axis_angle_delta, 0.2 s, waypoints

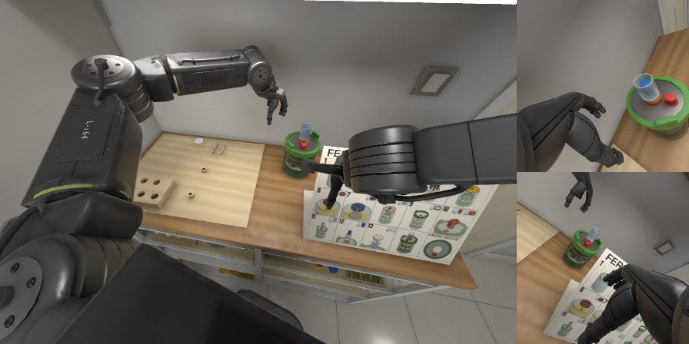R 402 -29 1106, 0 0 -100, 100 0 0, 81, tips 13 -10 103, 18 89 104, 3 90 105, -11 90 102, -24 88 86. L 639 195 1092, -2 -1 -100, -97 25 2, 64, tips 13 -1 105, 20 -78 105, 6 -77 105, -8 -34 55, -18 -33 50. Base. Head 24 49. Camera 125 33 1423, 59 27 -76, 41 -91 0

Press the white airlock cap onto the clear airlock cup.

right position: 0.0 0.0 0.0; rotation: -0.88 -0.40 -0.26 0.1
left position: -0.4 7.3 -1.3; rotation: 0.00 0.01 1.00 11.5; gripper: 6.4; thumb: 0.0 0.0 0.0; index: 0.0 0.1 0.0; middle: 0.0 0.0 0.0; ring: 0.0 0.0 0.0; little: 0.0 0.0 0.0
base: 0.0 0.0 0.0
